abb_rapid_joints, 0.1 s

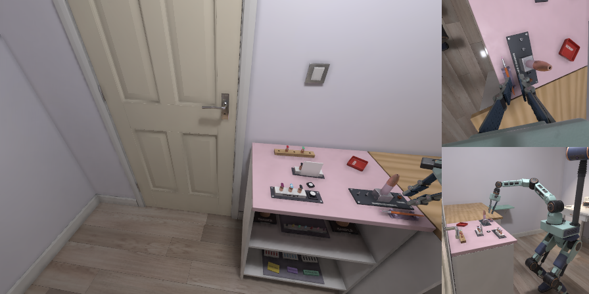R joints -85 -60 -102 78 -52 68 72, 436 -482 105, 31 -3 -95, 95 -8 31, 20. Torso joints 230. Base. Camera 8 140 584, 82 5 -57, 6 -100 0
MoveAbsJ [-84.7,-59.8,-102.3,78.1,-52.4,68.2,72.1], vmax, fine, tool0;
g_MoveTo 20.4;
Set_torso [229.9];
Set_base [0.0,0.0,0.0];

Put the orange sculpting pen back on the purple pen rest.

MoveAbsJ [-85.1,-55.8,-99.9,78.5,-49.9,70.3,74.2], vmax, fine, tool0;
g_MoveTo 60.4;
Set_base [0.0,0.1,0.0];
